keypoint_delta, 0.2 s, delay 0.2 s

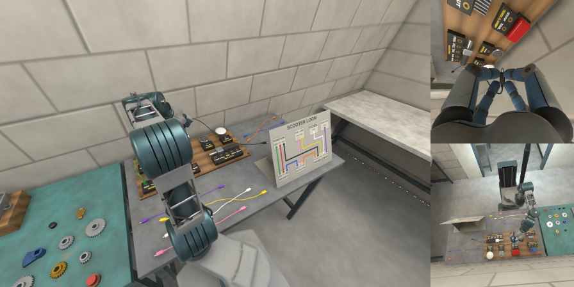R -156 459 625, 19 79 59, -29 -52 80, 20, tips 0 -20 156, 17 0 156, 0 20 156, -20 0 157. Base. Head -28 42. Camera 1555, 0 67 74, 100 0 0

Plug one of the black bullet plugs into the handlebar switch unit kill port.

R549553495513505480500524473t500500500i500500500m500498499r502500499 B500500500
